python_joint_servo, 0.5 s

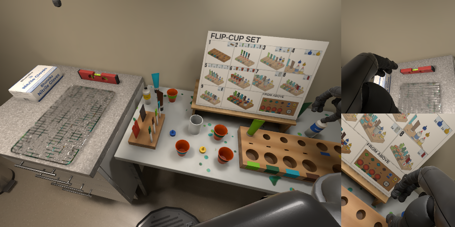R joints 61 131 -77 122 87 -34 22, 229 -578 233, 4 -1 -100, 92 -38 4, 28, tips 15 26 124, 24 68 126, 6 68 125, -10 40 66, -21 39 60. L joints 106 12 -54 61 56 -105 38, 580 92 514, 0 0 -100, -100 0 0, 96, tips 15 12 123, 21 -106 124, 4 -106 125, -13 -107 122, -28 -104 102. Torso joints 351. Base. Head -17 50. Camera 67 -24 618, 61 -19 -77, -29 -96 0
right.servo_j([1.057, 2.293, -1.345, 2.122, 1.520, -0.592, 0.392])
right.gripper.move(0.028)
right.move_thumb(0.015, 0.026, 0.124)
right.move_index(0.024, 0.068, 0.126)
right.move_middle(0.006, 0.068, 0.125)
right.move_ring(-0.010, 0.040, 0.066)
right.move_little(-0.021, 0.039, 0.060)
left.servo_j([1.850, 0.214, -0.944, 1.071, 0.972, -1.825, 0.661])
left.gripper.move(0.096)
left.move_thumb(0.015, 0.012, 0.123)
left.move_index(0.021, -0.106, 0.124)
left.move_middle(0.004, -0.106, 0.125)
left.move_ring(-0.013, -0.107, 0.122)
left.move_little(-0.028, -0.104, 0.102)
torso.move(0.351)
base.move(0.000, 0.000, 0.000)
head.move(-0.298, 0.872)

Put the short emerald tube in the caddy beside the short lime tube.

right.servo_j([1.126, 1.979, -1.305, 1.567, 1.848, -0.750, -0.160])
right.move_thumb(0.015, 0.025, 0.124)
right.move_little(-0.022, 0.039, 0.059)
left.servo_j([1.850, 0.216, -0.944, 1.072, 0.973, -1.825, 0.660])
head.move(-0.297, 0.870)
